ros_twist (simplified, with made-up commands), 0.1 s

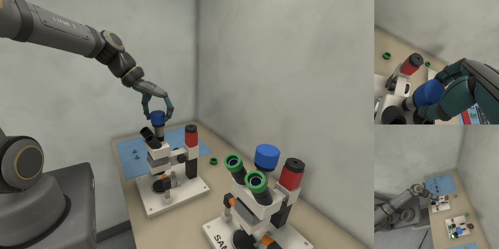R 396 67 1078, 1 0 -100, 87 -49 1, 40, tips 13 11 105, 18 65 106, 4 63 106. Base. Camera 258 -405 1284, 40 81 -44, 89 -45 -1

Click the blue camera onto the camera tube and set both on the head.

twist: {linear: {x: 0.000, y: 0.000, z: 0.000}, angular: {x: 0.00, y: 0.00, z: 0.00}}
gripper: {position: 0.044}
thumb: {thumb_x: 0.000, thumb_y: -0.010, thumb_z: 0.000}
index: {index_x: 0.002, index_y: 0.016, index_z: 0.001}
middle: {middle_x: -0.002, middle_y: 0.024, middle_z: 0.001}
cmd_vel: {linear: {x: 0.000, y: 0.000}, angular: {z: 0.00}}
